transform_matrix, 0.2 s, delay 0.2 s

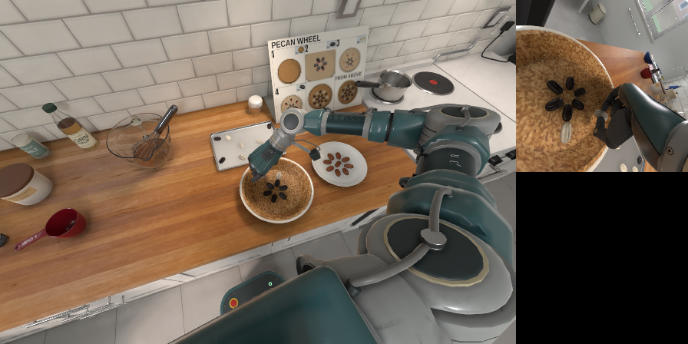R 427 -184 38, 22 9 -97, -38 93 0, 4, tips 18 33 106, 18 60 107, 7 44 65, -10 42 58, -22 41 52. Base. Head -24 58. Camera 114 -33 617, 48 -21 -85, -41 -91 0
matrix: -0.898 -0.378 0.223 0.427 -0.368 0.926 0.089 -0.184 -0.240 -0.002 -0.971 0.038; gripper: 0.004; thumb: 0.018 0.033 0.106; index: 0.018 0.060 0.107; middle: 0.007 0.044 0.065; ring: -0.010 0.042 0.058; little: -0.022 0.041 0.052
base: 0.000 0.000 0.000
head: -0.426 1.016

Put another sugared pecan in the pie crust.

matrix: -0.891 -0.393 0.225 0.423 -0.381 0.919 0.097 -0.182 -0.245 0.001 -0.970 0.009; gripper: 0.001; thumb: 0.018 0.034 0.105; index: 0.019 0.056 0.106; middle: 0.007 0.045 0.065; ring: -0.011 0.042 0.058; little: -0.021 0.040 0.053
